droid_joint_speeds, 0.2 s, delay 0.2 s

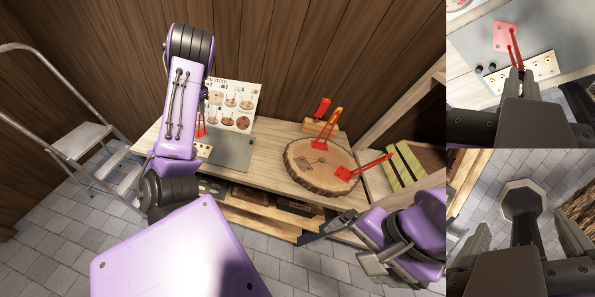R joints 139 27 65 119 104 87 -129, 356 -43 277, 0 0 -100, 0 -100 0, 94. L joints 145 28 -57 79 38 -72 -43, 343 686 213, 0 0 -100, 11 -99 0, 9. Torso joints 792. Base. Head 58 49. Camera 92 67 665, 35 56 -75, 85 -53 0

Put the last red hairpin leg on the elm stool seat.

[0.00, 0.00, 0.00, 0.00, 0.00, 0.00, 0.00, 0.00, 0.18, -0.27, 0.05, 0.13, -0.03, -0.17, -0.11, 1.00, 0.000, 0.000, 0.000, 0.00, 0.00, 0.00]
